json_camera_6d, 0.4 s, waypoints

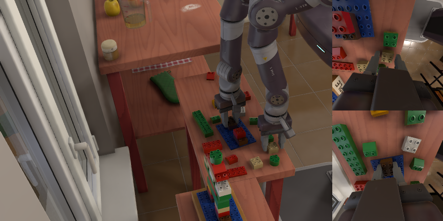R 228 37 1395, 12 74 66, 94 -30 16, 30. L 352 113 1294, 12 75 65, 99 -15 -1, 45. Base. Camera 1759, -12 -75 -65
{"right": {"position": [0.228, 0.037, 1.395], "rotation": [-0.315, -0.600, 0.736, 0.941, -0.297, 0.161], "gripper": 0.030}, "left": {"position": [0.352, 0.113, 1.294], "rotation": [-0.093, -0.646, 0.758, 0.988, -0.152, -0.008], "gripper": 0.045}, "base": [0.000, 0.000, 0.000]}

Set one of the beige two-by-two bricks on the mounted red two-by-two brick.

{"right": {"position": [0.230, 0.046, 1.403], "rotation": [-0.315, -0.600, 0.735, 0.941, -0.296, 0.162], "gripper": 0.000}, "left": {"position": [0.352, 0.116, 1.297], "rotation": [-0.086, -0.651, 0.754, 0.989, -0.150, -0.017], "gripper": 0.005}, "base": [0.000, 0.000, 0.000]}
